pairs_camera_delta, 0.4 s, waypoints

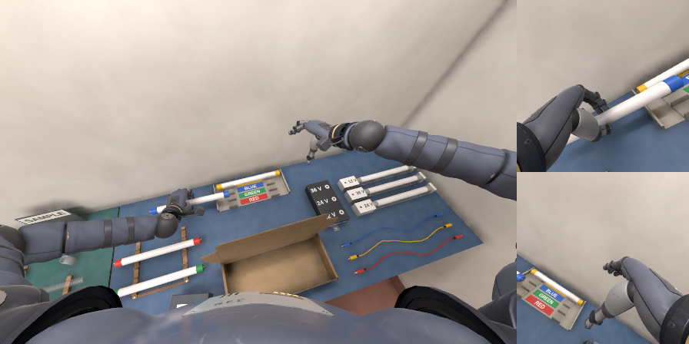R 140 -86 632, -29 43 86, -39 -87 30, 96, tips 15 -12 123, 21 106 124, 4 106 125, -13 107 122, -28 104 102. L -278 124 786, 7 32 94, 27 91 -33, 22, tips 14 -28 124, 24 -65 126, 6 -65 125, -10 -43 56, -22 -42 51. Base. Head 0 56. Camera 1594, 0 -57 -82

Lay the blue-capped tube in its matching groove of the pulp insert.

R: position x=+0 y=+0 z=+1 rotation rx=-0.1 ry=+0.0 rz=+0.0 thumb thumb_x=+0 thumb_y=+0 thumb_z=+0 ring ring_x=+0 ring_y=+0 ring_z=+0 | L: position x=+133 y=-57 z=+45 rotation rx=+5.1 ry=-1.5 rz=+0.9 grip=-15 thumb thumb_x=+1 thumb_y=-13 thumb_z=-3 index index_x=-1 index_y=+6 index_z=-2 middle middle_x=+0 middle_y=+6 middle_z=-2 ring ring_x=+0 ring_y=+1 ring_z=+0 little little_x=+0 little_y=+0 little_z=+0 | base forward=+0 left=+0 turn_left=+0.0 | head pan=+0.0 tilt=-0.1
